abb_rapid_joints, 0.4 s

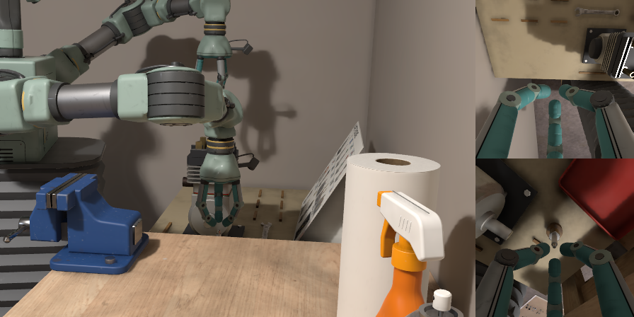R joints 98 32 -105 106 -114 93 -40, 478 -135 104, 0 0 -100, -8 -100 0, 16, tips 0 -16 147, 14 9 147, -14 8 146. L joints 129 36 -111 86 -100 118 -68, 507 235 350, 1 1 -100, 29 -96 -1, 14, tips 0 15 146, 13 -8 146, -13 -8 146. Torso joints 295. Base. Camera 314 -1334 494, 16 97 -21, 99 -16 3
T_ROB_R: MoveAbsJ [98.4,32.1,-105.1,106.2,-114.3,93.0,-40.2], vmax, fine, tool0;
T_ROB_R: g_MoveTo 16.4;
T_ROB_R: Set_thumb [0.0,-16.3,146.6];
T_ROB_R: Set_index [14.0,8.6,146.7];
T_ROB_R: Set_middle [-13.6,7.9,146.3];
T_ROB_L: MoveAbsJ [128.9,36.4,-111.1,86.2,-100.4,117.9,-67.6], vmax, fine, tool0;
T_ROB_L: g_MoveTo 14.4;
T_ROB_L: Set_thumb [0.0,15.3,146.4];
T_ROB_L: Set_index [12.9,-7.7,146.3];
T_ROB_L: Set_middle [-13.3,-7.5,146.3];
Set_torso [294.5];
Set_base [0.0,0.0,0.0];

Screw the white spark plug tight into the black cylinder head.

T_ROB_R: MoveAbsJ [96.0,31.8,-105.8,105.8,-115.9,91.2,-39.2], vmax, fine, tool0;
T_ROB_R: g_MoveTo 27.7;
T_ROB_R: Set_thumb [0.0,-22.3,146.6];
T_ROB_R: Set_index [19.0,10.6,146.7];
T_ROB_R: Set_middle [-18.6,10.9,146.3];
T_ROB_L: MoveAbsJ [128.9,36.3,-111.1,86.1,-100.4,117.9,-67.5], vmax, fine, tool0;
T_ROB_L: g_MoveTo 14.6;
T_ROB_L: Set_thumb [0.0,15.9,146.8];
T_ROB_L: Set_index [13.5,-8.0,146.2];
T_ROB_L: Set_middle [-13.5,-7.5,146.2];
Set_base [-0.1,-0.2,0.0];
